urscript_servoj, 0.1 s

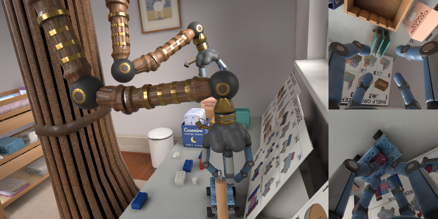R joints 7 10 -14 87 2 -95 -6, 638 -191 96, 0 0 -100, 97 23 0, 30, tips 0 -25 179, 20 0 176, 0 25 179, -22 1 179. L joints 93 -23 -55 130 -12 -97 -72, 499 419 266, 28 14 -95, -88 42 -20, 80, tips 0 50 179, 50 0 179, 0 -50 179, -50 0 179. Torso joints 575. Camera 752 -835 526, -40 87 -29, 92 38 -13
servoj([0.1199, 0.1705, -0.2515, 1.5145, 0.0410, -1.6518, -0.1046]) # right
rq_move(216) # right
set_thumb([0.000, -0.025, 0.179]) # right
set_index([0.020, 0.000, 0.176]) # right
set_middle([0.000, 0.025, 0.179]) # right
set_ring([-0.022, 0.001, 0.179]) # right
servoj([1.6289, -0.4043, -0.9518, 2.2766, -0.2124, -1.6924, -1.2512]) # left
rq_move(151) # left
set_thumb([0.000, 0.050, 0.179]) # left
set_index([0.050, 0.000, 0.179]) # left
set_middle([0.000, -0.050, 0.179]) # left
set_ring([-0.050, 0.000, 0.179]) # left
set_torso([0.575])

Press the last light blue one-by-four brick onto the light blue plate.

servoj([0.1198, 0.1691, -0.2512, 1.5279, 0.0402, -1.6652, -0.1045]) # right
rq_move(217) # right
set_index([0.035, 0.003, 0.182]) # right
set_middle([0.000, 0.024, 0.179]) # right
set_ring([-0.032, 0.000, 0.182]) # right
servoj([1.6298, -0.4033, -0.9538, 2.2786, -0.2109, -1.6927, -1.2500]) # left
set_middle([0.000, -0.049, 0.179]) # left
set_ring([-0.049, 0.000, 0.179]) # left
